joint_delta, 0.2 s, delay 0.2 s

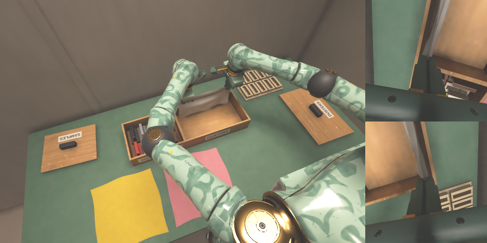R joints 82 0 -70 53 91 -109 -6, 617 -22 153, 20 -2 -98, 98 -2 20, 2. L joints 87 28 -83 70 103 -98 -19, 622 193 149, 19 1 -98, -98 2 -19, 2. Torso joints 347. Base. Camera 72 373 870, 52 -16 -84, -35 -93 -4

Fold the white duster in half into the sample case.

R490498497493484518489498 L488497500494485514492498 B500500500
